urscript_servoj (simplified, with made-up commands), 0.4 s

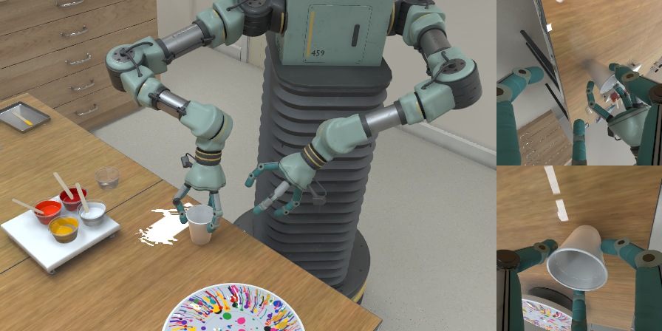R joints 61 64 -78 117 -152 95 114, 460 -356 67, 26 -10 -96, -4 99 -12, 63, tips 0 -39 146, 34 19 147, -34 20 147. L joints 90 2 -117 95 -119 25 80, 444 -209 109, 8 -67 -73, 90 -26 34, 99, tips 0 58 147, 50 -29 147, -50 -29 147. Torso joints 340. Camera 1423 -353 935, -80 8 -59, 7 100 5
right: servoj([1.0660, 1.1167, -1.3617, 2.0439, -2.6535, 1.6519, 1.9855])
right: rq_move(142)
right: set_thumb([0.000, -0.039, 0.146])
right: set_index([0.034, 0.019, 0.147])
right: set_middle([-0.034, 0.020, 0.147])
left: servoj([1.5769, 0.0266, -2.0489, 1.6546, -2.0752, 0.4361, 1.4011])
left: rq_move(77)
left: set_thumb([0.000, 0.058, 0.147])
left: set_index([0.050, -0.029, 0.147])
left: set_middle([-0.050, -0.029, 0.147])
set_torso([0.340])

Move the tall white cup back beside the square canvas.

right: servoj([1.1166, 1.1320, -1.3471, 2.0720, -2.6279, 1.7112, 1.9528])
right: rq_move(169)
right: set_thumb([0.000, -0.035, 0.146])
right: set_index([0.029, 0.016, 0.146])
right: set_middle([-0.029, 0.016, 0.146])
left: rq_move(76)
left: set_index([0.050, -0.028, 0.147])
